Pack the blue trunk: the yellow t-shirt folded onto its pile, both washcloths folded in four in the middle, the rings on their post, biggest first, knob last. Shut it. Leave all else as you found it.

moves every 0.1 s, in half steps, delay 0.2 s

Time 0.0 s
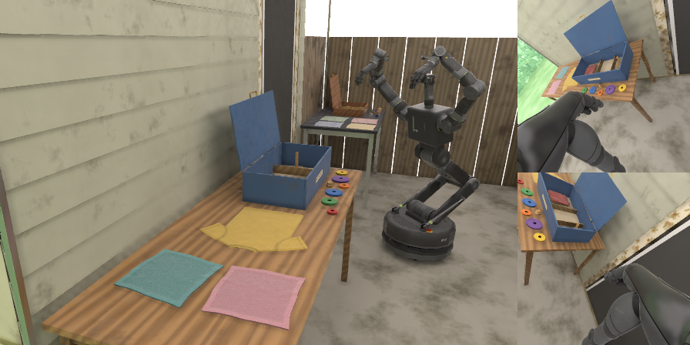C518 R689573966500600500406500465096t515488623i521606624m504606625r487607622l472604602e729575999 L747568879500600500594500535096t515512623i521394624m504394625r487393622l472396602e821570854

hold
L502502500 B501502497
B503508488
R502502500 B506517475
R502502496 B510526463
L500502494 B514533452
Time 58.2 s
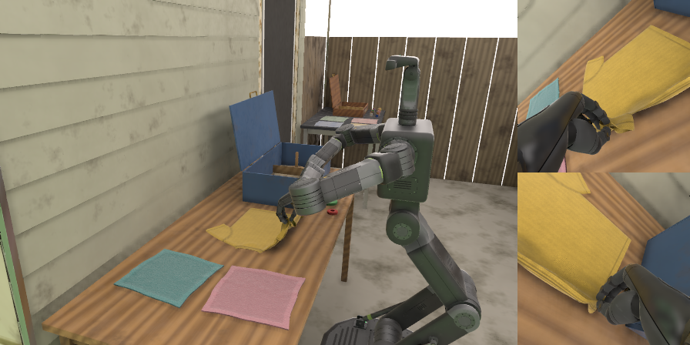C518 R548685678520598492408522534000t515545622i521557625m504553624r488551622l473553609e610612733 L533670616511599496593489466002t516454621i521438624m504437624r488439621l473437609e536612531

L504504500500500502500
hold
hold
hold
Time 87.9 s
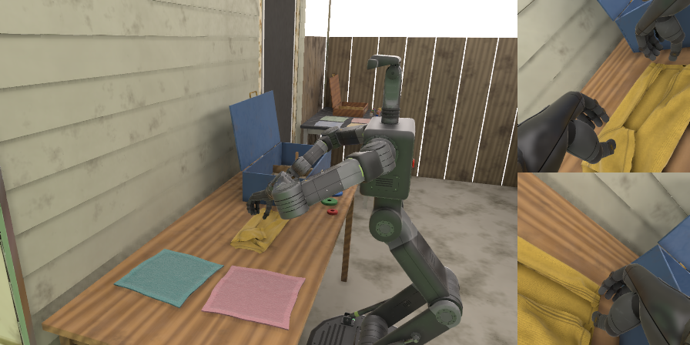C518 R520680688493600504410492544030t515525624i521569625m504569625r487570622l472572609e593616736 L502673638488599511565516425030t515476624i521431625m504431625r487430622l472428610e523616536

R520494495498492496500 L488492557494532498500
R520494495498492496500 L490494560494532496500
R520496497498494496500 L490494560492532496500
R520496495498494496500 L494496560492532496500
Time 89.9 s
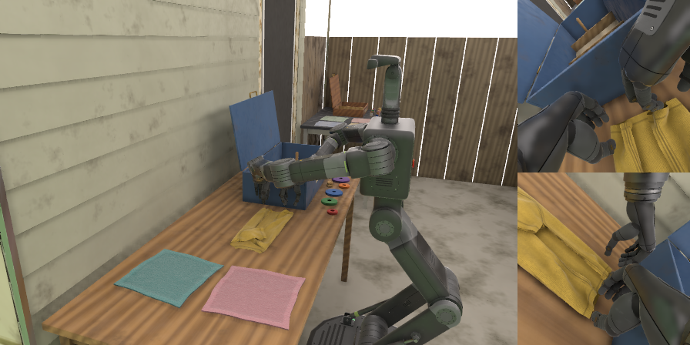C518 R538681685500600500404500527030t515525624i521569625m504569625r487570622l472572609e604614743 L508679692500600500479500402030t515476624i521431625m504431625r487430622l472428610e524616598

hold
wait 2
L500500496
hold
hold
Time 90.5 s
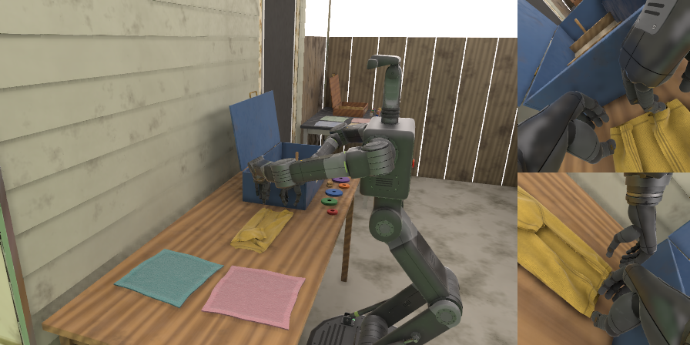C518 R538681685500600500404500527030t515525624i521569625m504569625r487570622l472572609e604614743 L509680693500600500479500402030t515476624i521431625m504431625r487430622l472428610e525616598

hold
R502504498 L502504502
R502508498 L502510502498500500500
R502516498500498502500 L504518506
R502520496i500501500e498506498 L504524506
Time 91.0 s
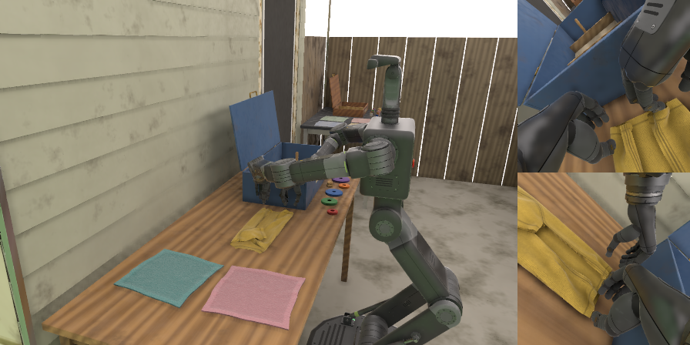C518 R538681685500600500404500527030t515525624i521569625m504569625r487570622l472572609e604614743 L508680693500600500479500402030t515476624i521431625m504431625r487430622l472428610e525616598

R502526496502500504500t501504500i500499500m500499500e496510496 L504530508498500502500
R500528496t500500501 L504532506496500502500
R502532498502500504500t501503500 L502534506496500502500
R502532498t500498500 L502534504
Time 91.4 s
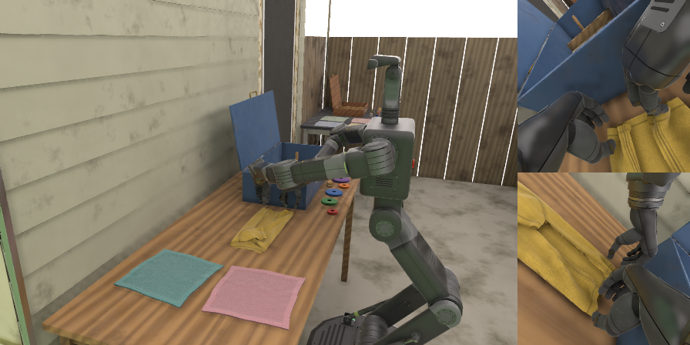C518 R538685685498600500404498526029t515525624i521570625m504569625r487570622l472572609e604615742 L509684695500600499479499402030t515476624i521431625m504431625r487430622l472428610e527618601

R502530498502500504500 L502532502498500502500
R500528498m500501500 L502528500498500502500
R500522498 L500522500
R502518498500500502500 L502516500498500500500
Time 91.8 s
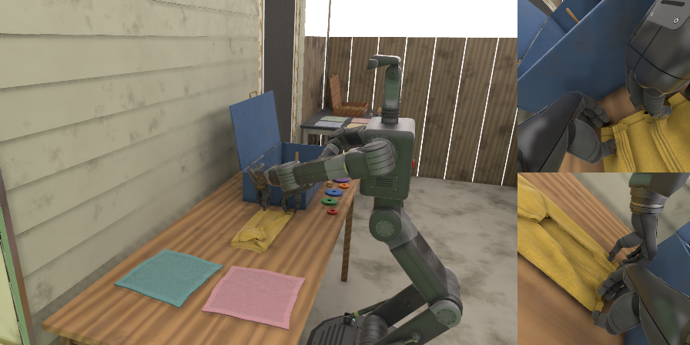C518 R538691684496600501404496526028t515526624i521568625m504568625r487570622l472572609e604619741 L509691696499600496479496402030t515476624i521431625m504431625r487430622l472428610e530621606

L500508500
Ri500501500 L500504498
hold
hold
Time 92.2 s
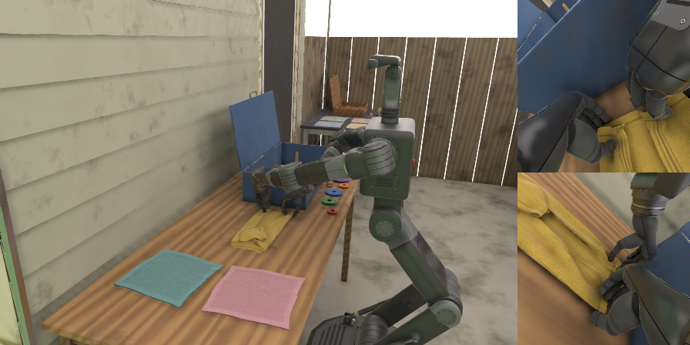C518 R538694684495600502404495526029t515525624i521568625m504569625r487570622l472572609e605621741 L509694696499600495479495402030t515476624i521431625m504431625r487430622l472428610e532623608

Ri500500501 Lt501500500
hold
Ri500501500r500497500l500497500 Lt501498500i500501500r500504500l500505500
R498504500t500505499i500498499m500499500r500495500l500494500 L500502496t501494499i500503499m500501500r500506500l500506500
Rt500502500i500497500m500498500r500498500l500498500 L500502494t501489498i500506499m500502500
Rt500501500i500500501m500501500r500497500l501497500 Lt501489498i500506499m500503500
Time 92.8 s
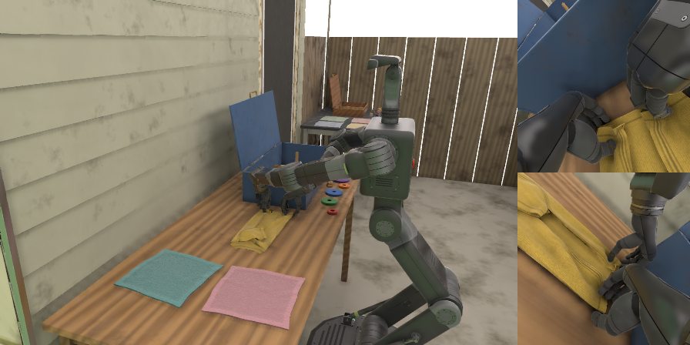C518 R538694684495600502404494526029t515525624i521569625m504569625r487568622l472570609e605621741 L509694696499600495479495402029t515475624i521431625m504431625r487432622l472430610e532623608

R498502498t500503500i500498500m500499500r500498500 L498502496m500503499l500502500
Rt501509498i500496499m500498500r500497500l500497500 L498502496t500494498i500503499m500503499r500502500l500503500
R498504500t501511498i500495499m500497500 L498502494t500496499i500503499m500503499r500503500e494494496
R498504500i500495499m500497500r500498500l500498500 L500500494i500503500l500502500
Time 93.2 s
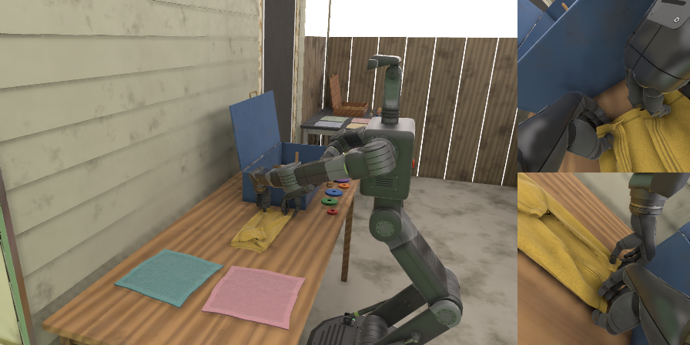C518 R538694684495600502404494526024t515528624i521566625m504568625r487564622l473567609e605621740 L509694695499600495479495402014t516465622i521437624m504434625r487436622l472434610e532623607

R498502500t500505499i500496499m500497499r500498500l500498500 L500500494
Rt500503499i500496499r500497500l500497500 L500502494t500498500i500502500m500502500r500501500l500502500
R498502498t500503499m500498499 Lr500502500
Ri500497500m500498500 L500502494t500497499i500502499m500502500
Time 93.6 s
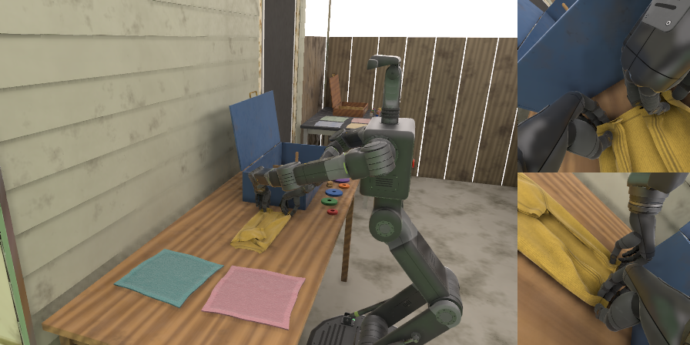C518 R537694685495600502404494526011t516538622i521562624m504564624r487562622l472564609e604621740 L509694694499600495479495402009t516462622i521439624m504436624r487439622l472437610e531622606

R498502498r500499500 L500502494m500502500r500502500l500502500
R498502500l500499500 L498502494i500502500
Rt500502500i500498499m500499500r500498500l500498500 L498500494t500498500i500502500
R498504500i500498499m500499500
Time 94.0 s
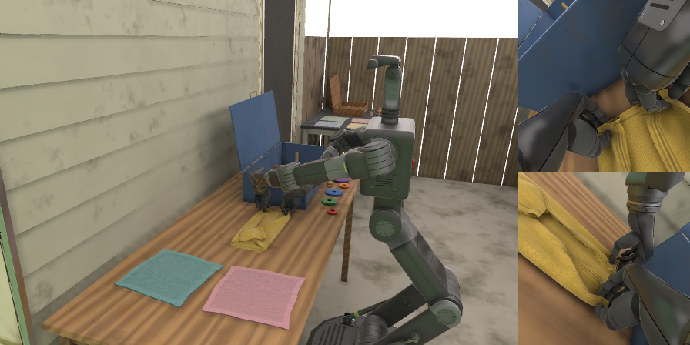C518 R537694685495600502404495526007t516540621i521560624m504562624r487560622l472562609e604621740 L509694693499600495479495402006t516460621i521441624m504438624r487441622l472439610e530622605

Ri500498500m500499500 L500500496m500501500r500501500
Rm500499500 Lt500498500i500502500m500502500l501501500
R500502498t500502499i500498500m500499500r500499500l500499500 L500502498
Rt500503499 Lt500498500i500503500r500501500l500502500
Ri500498499m500499500r500499500 Lt500497499m500502500r500502500
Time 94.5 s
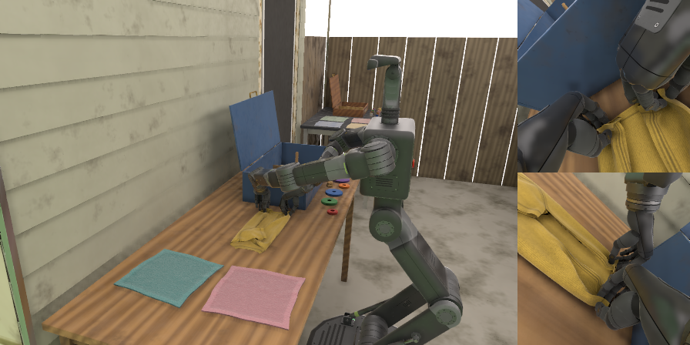C518 R536694685495600502404494526005t516540622i521558624m504561624r488558622l472560609e604621740 L509694693499600495479495402003t516459622i521442624m504440624r488442622l472440610e530622604

Li500504499l500502500
Ri500498500m500499500 Lt500496499m500502500r500502500
hold
Rl500499500
Ri500498499m500499500r500499500 Lt500496499i499504499m500502499r500501500l500501500
R500502498
R500498494i500498499 L500496494r500501500
R499490490t500503500 L499490490502500500500t500495499i500505499l500501500
R495480484 L495480484r500501500
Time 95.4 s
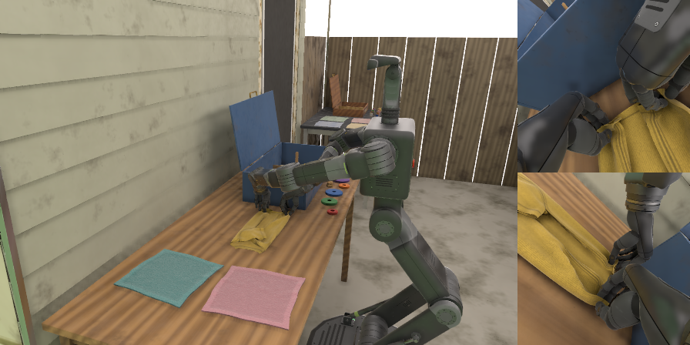C518 R536694685495600502404495526003t516541621i521558624m504559624r488557622l472558609e604621740 L509694693499600495479495402001t516459622i521443625m504442624r488445622l472444610e530622604

R493472478502500498500e476488493 L493472478504500498500m500502500
R492466471t500503499i500497500m500499500r500499500l501499500e469484490 L492464473504500498500t500494498i500505498m500503500r500501500l500501500
R492464469 L490462469504500498500i500506498r500501500
R490460467500500498500t500503499m500498500 L490460469504500498500r500501500l500502500
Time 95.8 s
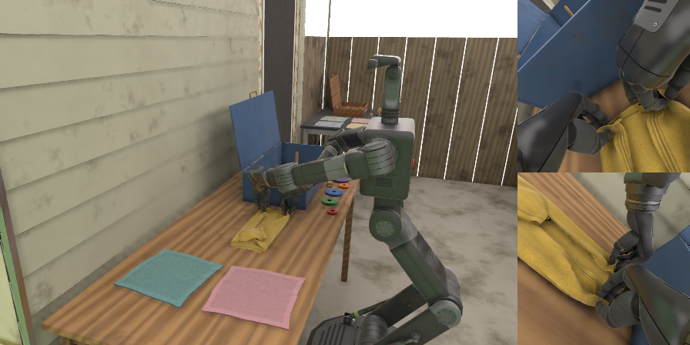C518 R535691682495600502404495526002t516542622i521558624m504559624r488556622l472558609e602620739 L508690690499600496479496402001t516458623i521443625m504442624r488446622l472444610e527620600

R490460465t500504499i500496499r500499500l500499500 L490460467506500498500r500501500
R488460465502500498500r500499500l500499500 L490462467506500498500m501503499r500501500
R488462465502498496500m500499500l500498500 L488462465506500498500
R488460465502498496500i499496499m500498500r500499500 L488460467506500498500t500493498e483480455
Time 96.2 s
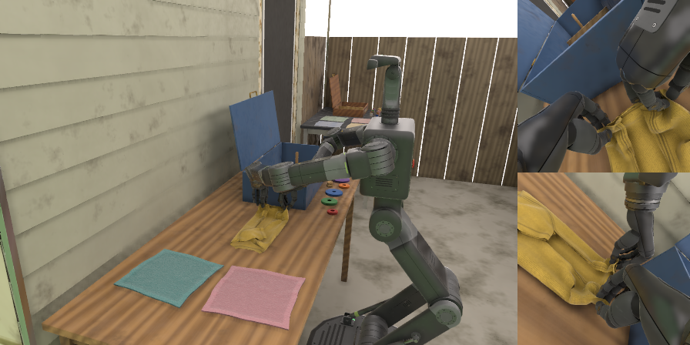C518 R534683676497600502404496526001t516542622i521557625m504558624r488555622l473557609e596618737 L506683685500600499479499402000t516458623i521443625m504443625r488447622l472446610e522617591

R488460465r500499500 L488460465508500498500e485482451
R488462465502498498500t500505499i499495499 L488462465508500498500e487482453
R488462465502498498500r500499500l500499500 L488462463508500498500
R488464463502498498500t500506498m500498499r500499500 L488462465506500498500i499507498r500501500
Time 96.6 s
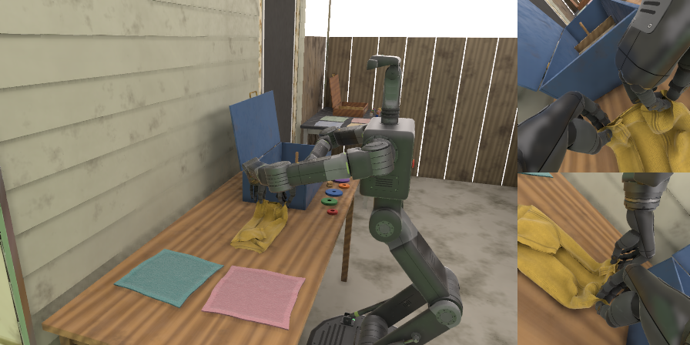C518 R531675670499600503403498526000t516542622i521557625m504557625r488554622l473555609e589615733 L503675678501600504479504402000t516458623i521443625m504443625r488448622l472447610e518614581

R488464463502498498500t500507498i500494498r500498500l500498500e463478476 L486464463506500498500
R486466463502498496500m500497499 L486468463506500498500
R486468461 L486470461508500498500m500504499l500501500
R486472459502498498500 L486472461508500496500
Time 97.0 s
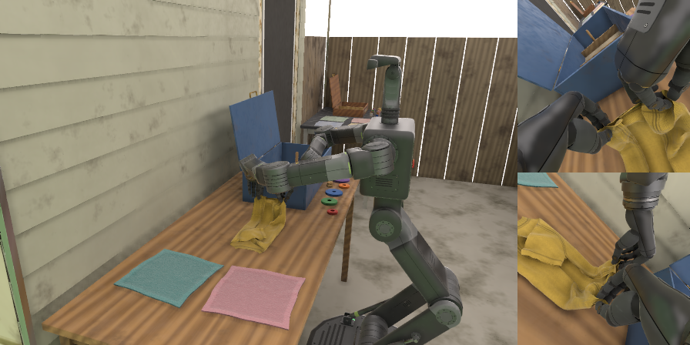C518 R529668663500600505403499524000t516542623i521556625m504557624r488553622l473554609e582612729 L501667672501600509479509403000t516458623i521443626m504443625r488449622l472447610e516611572

R485474457r500499500 L484474459508500496500t500492497
R483476457502498500500 L485478457508500496500
R485480455504498500500 L485480457510500499500
R484482459 L486482459508500498500
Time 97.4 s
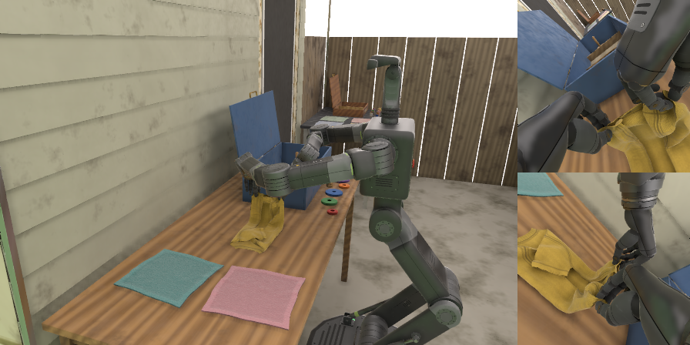C518 R525662656501600506403500523000t516542623i521556625m504556625r488552622l473553609e575609722 L497661665503599514479515403000t516459623i521443626m504444626r488449622l472447610e516611563

R486484463502498500500e472486462 L488484463508500498500
R490488471 L492490471
R495494480 L493494482504500498500
R499498490502500500500 L496498492
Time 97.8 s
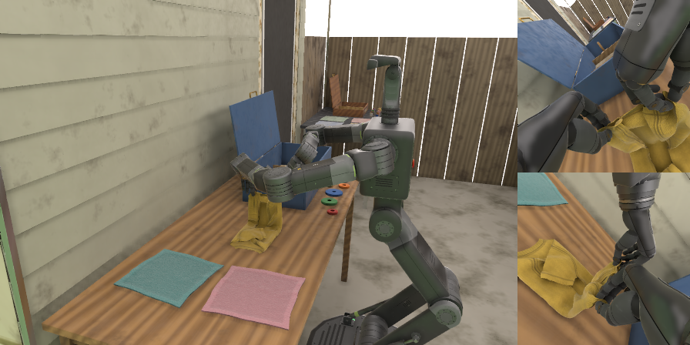C518 R522658648501600508402500522000t516542623i521556625m504556625r488551622l473553609e569608715 L494658657504598520479521404000t516459623i521443626m504444626r488449622l472447610e517612555

hold
L502500500
hold
hold
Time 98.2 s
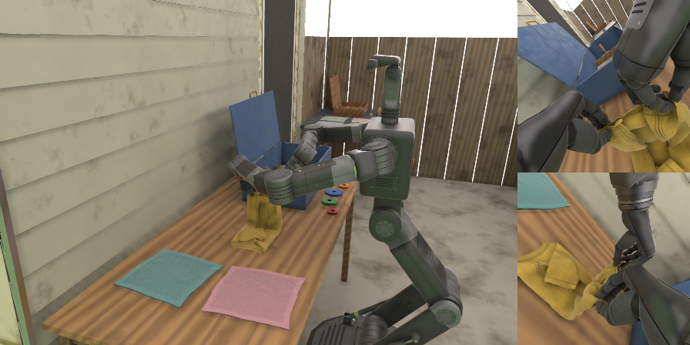C518 R521657645502600509402500522000t516542623i521556625m504556625r488551622l473553609e566607712 L493657654505597522480523405000t516459623i521443626m504444626r488449622l472447610e517612553

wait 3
L504502502
hold
hold
L502500500
hold
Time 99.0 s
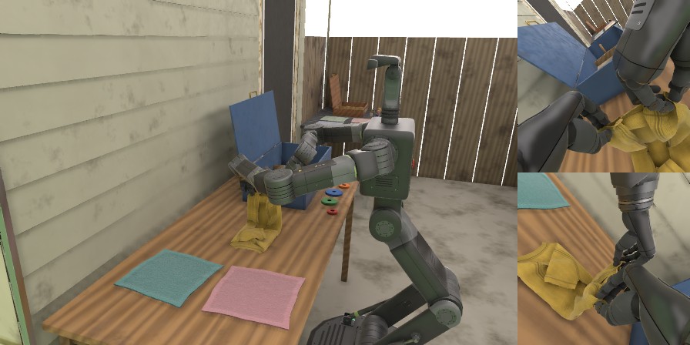C518 R521657645502600509402500522000t516542623i521556625m504556625r488551622l473553609e566607712 L494657655505597522480523405000t516459623i521443626m504444626r488449622l472447610e517612553

hold
R498504494 L498502494
R497506486 L497506488502500500500e503500488
R493512478500498500500 L493512478504500500500e505506482
R492516469 L490518469506500500500e507512476
R488520463502498500500 L486522463508500498500e510518473
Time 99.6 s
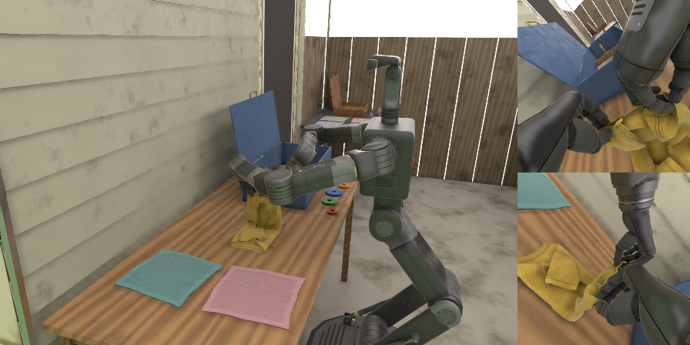C518 R520658643502600509402500522000t516542623i521556625m504556625r488551622l473553609e566607711 L493657653505597523479523405000t516459623i521443626m504444626r488449622l472447610e518612552

R486524459502498500500 L486526461508500498500
R484526459502498500500 L484526459508500498500
R486526459502498500500 L486526459508500498500
R486526461502498500500 L486526459506500498500
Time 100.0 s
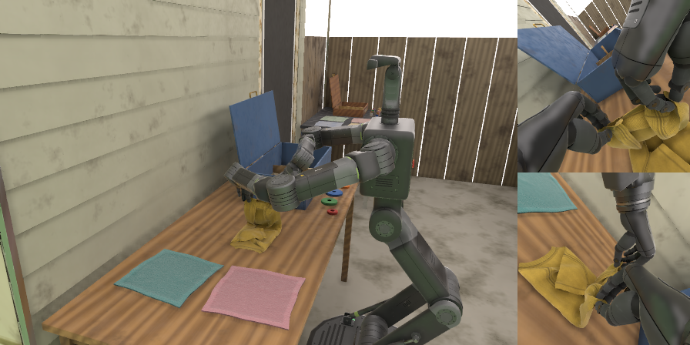C518 R518662636502599510402500520000t516542623i521556625m504556625r488551622l473553609e563609704 L490662646506596528480528406000t516459623i521443626m504444626r488449622l472447610e519615547

R486528461502498500500 L488528461506500498500
R486530461502498500500 L486530461506500498500
R486530461502496500500 L488530463508500498500
R486530463e499534458 L486530463508500498500
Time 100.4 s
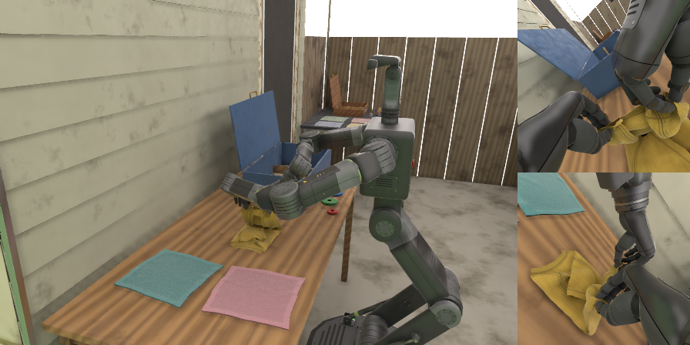C518 R514667629502599512402500519000t516542623i521556625m504556625r488551622l473553609e560612696 L487667639507594532480533408000t516459623i521443626m504444626r488449622l472447610e522620542

R488530465502498500500e505548458 L488532463508502498500
R488532465502498500500e509552456 L486534463506500498500
R488534465e507540458 L488536463506500498500
R488534465502498500500e507534456 L488534465506500498500
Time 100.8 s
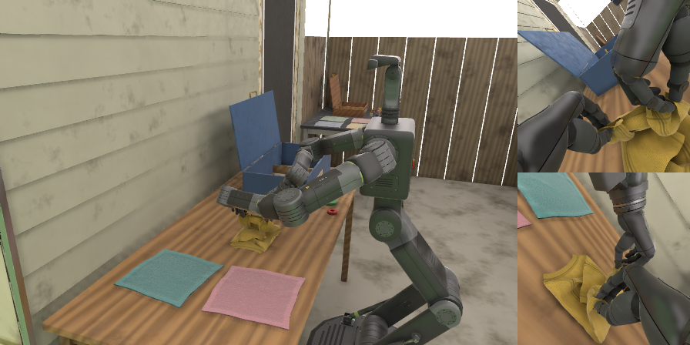C518 R511673621502599513401500517000t516542623i521556625m504556625r488551622l473553609e560618687 L484673631508592537480538410000t516458623i521443626m504444626r488449622l472447610e525624539

R490534467502498500500e509536456 L490536465508500498500
R490532469502498502500 L490532471508500498500
R491530475502498502500 L492530473
R493522482 L495522482504500500500
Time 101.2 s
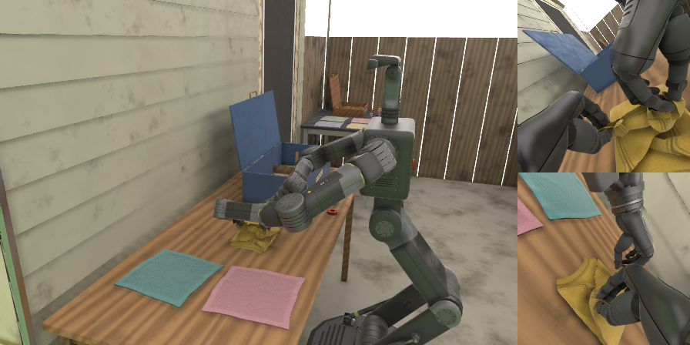C518 R509679614503599515401501516000t516542623i521556625m504556625r488551622l473553609e561626679 L481679624509590542481543412000t516458623i521443626m504444626r488449622l472447610e527628538

R497516488 L497516486502500500500
L500510494
R502504498
hold
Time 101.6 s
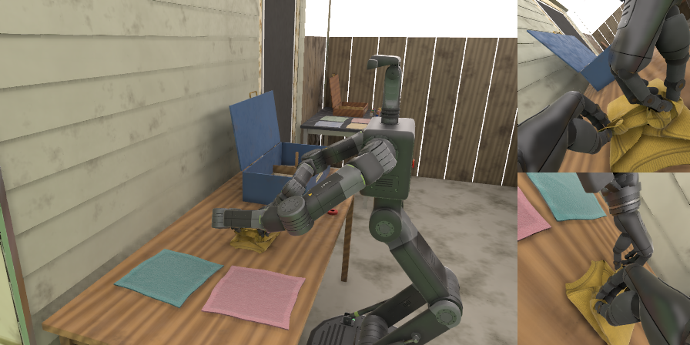C518 R507683611502599516401500515000t516542623i521556625m504556625r488551622l473553609e562628673 L480683621510589544481545413000t516458623i521443626m504444626r488449622l472447610e529631538

hold
hold
hold
hold
hold
R502502502
hold
hold
R502500502
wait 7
